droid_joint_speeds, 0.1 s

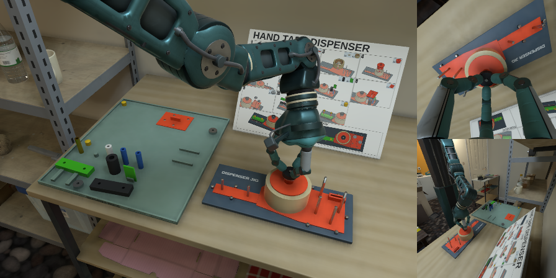R joints 29 39 38 -34 -98 -59, 448 -277 107, 1 0 -100, 86 51 0, 18, tips 0 -16 150, 16 9 151, -14 8 150. Torso joints 835. Base. Camera -103 -281 614, 73 27 -63, 33 -94 -1

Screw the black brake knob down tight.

[0.03, 0.17, -0.35, 0.13, 0.00, 0.34, 0.98, 0.000, 0.000, 0.000, 0.000, 0.000, 0.000, 0.000, 0.000, 0.000, -0.001, 0.000, 0.000, 0.00]
